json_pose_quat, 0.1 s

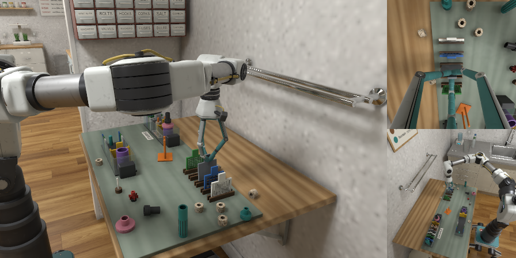R 602 -240 890, 0 0 -100, -86 50 0, 2, tips 0 -6 199, 5 2 199, -10 6 200. Base. Camera 186 -972 1332, 41 83 -38, 90 -44 0
{"arm": {"position": [0.602, -0.240, 0.890], "rotation": [0.001, 0.499, -0.867, -0.001], "gripper": 0.002, "thumb": [0.000, -0.006, 0.199], "index": [0.005, 0.002, 0.199], "middle": [-0.010, 0.006, 0.200]}, "base": [0.000, 0.000, 0.000]}

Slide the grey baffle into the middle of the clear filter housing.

{"arm": {"position": [0.589, -0.222, 0.941], "rotation": [0.002, 0.499, -0.867, -0.001], "gripper": 0.000, "thumb": [0.000, 0.002, 0.196], "index": [-0.006, -0.003, 0.195], "middle": [0.004, -0.002, 0.194]}}
